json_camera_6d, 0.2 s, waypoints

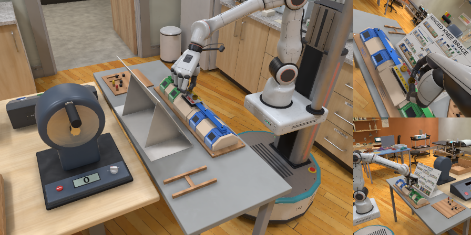R 53 -112 1402, -2 81 59, -55 48 -68, 8, tips 20 45 154, 29 84 156, 9 63 99, -14 59 88, -30 58 79. Base. Camera 825, 2 -81 -59
{"arm": {"position": [0.053, -0.112, 1.402], "rotation": [0.834, 0.338, -0.437, -0.552, 0.482, -0.680], "gripper": 0.008, "thumb": [0.020, 0.045, 0.154], "index": [0.029, 0.084, 0.156], "middle": [0.009, 0.063, 0.099], "ring": [-0.014, 0.059, 0.088], "little": [-0.030, 0.058, 0.079]}, "base": [0.000, 0.000, 0.000]}

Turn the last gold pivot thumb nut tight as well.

{"arm": {"position": [0.054, -0.112, 1.402], "rotation": [0.834, 0.338, -0.437, -0.552, 0.482, -0.681], "gripper": 0.000, "thumb": [0.026, 0.050, 0.152], "index": [0.026, 0.080, 0.154], "middle": [0.009, 0.063, 0.099], "ring": [-0.014, 0.059, 0.088], "little": [-0.030, 0.058, 0.079]}, "base": [0.000, 0.000, 0.000]}
